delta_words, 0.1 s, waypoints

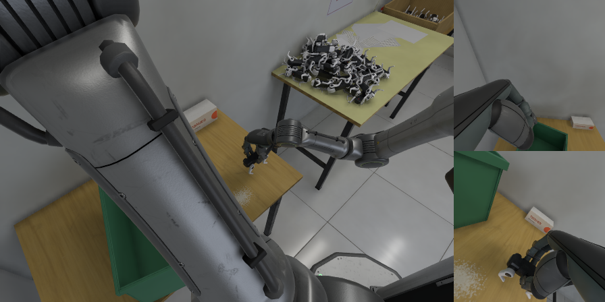R 92 809 606, 0 100 0, -65 0 76, 26, tips 18 35 148, 28 79 149, 8 79 149, -12 51 67, -26 49 61. L -163 199 286, 9 86 50, 91 13 -39, 0, tips 33 -60 100, 20 -65 150, 7 -53 93, -12 -48 85, -28 -46 81. Camera 936, -2 79 62, 100 2 0

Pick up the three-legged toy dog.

R near 1 ccw 1 close 14t504536484i498481494m499482492r500500500l501499500 L left 1t494507497i500501500m500501496r500501495l502500490
